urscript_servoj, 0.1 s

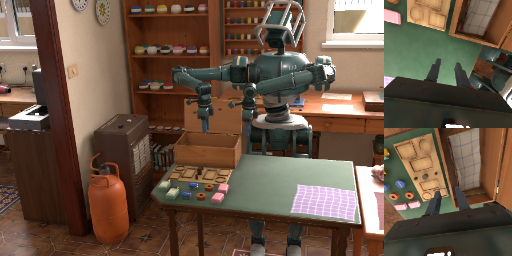R joints 95 80 -96 121 -88 90 -46, 353 -348 990, -5 1 -100, -100 5 5, 35. L joints 103 -8 -105 83 -70 72 -6, 366 -141 990, -6 -7 -100, -100 5 6, 35. Torso joints 425. Base. Camera 2321 70 1740, -91 -23 -35, -22 97 -5
servoj([1.6535, 1.3952, -1.6686, 2.1109, -1.5301, 1.5783, -0.8040]) # right
rq_move(175) # right
servoj([1.8046, -0.1436, -1.8248, 1.4457, -1.2268, 1.2526, -0.1101]) # left
rq_move(175) # left
set_torso([0.425])
set_base([0.000, 0.000, 0.0000])

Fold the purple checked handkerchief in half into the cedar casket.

servoj([1.6540, 1.3959, -1.6683, 2.1128, -1.5301, 1.5788, -0.8028]) # right
servoj([1.8054, -0.1427, -1.8246, 1.4482, -1.2271, 1.2520, -0.1087]) # left
set_base([0.004, 0.008, 0.0015])
